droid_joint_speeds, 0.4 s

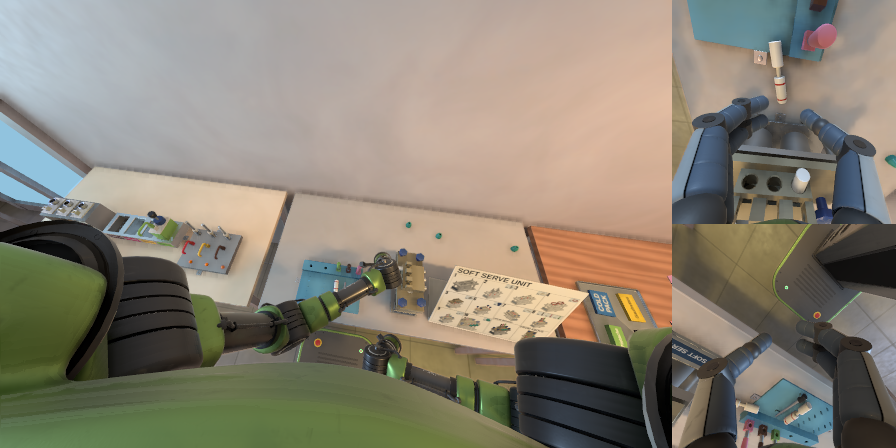R joints -81 -36 106 -32 -96 -50, 150 -151 75, 0 0 -100, -70 71 0, 26, tips 0 -22 145, 12 21 147, -12 21 146. L joints -52 9 75 -36 -63 -114, 418 -112 108, 0 0 -100, 100 7 0, 35, tips 0 27 145, 12 -25 147, -12 -25 147. Torso joints 838. Base. Camera 98 9 1022, 50 8 -86, 16 -99 0

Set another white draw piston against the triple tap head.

[0.00, 0.00, 0.00, 0.00, 0.00, 0.00, 0.79, 0.000, 0.000, 0.000, 0.000, 0.000, 0.000, 0.000, 0.000, 0.000, -0.03, 0.08, -0.32, -0.13, 0.03, 0.38, 0.71, 0.000, -0.003, 0.000, 0.000, 0.003, 0.000, 0.000, 0.002, 0.000, 0.000, 0.000, 0.000, 0.000]
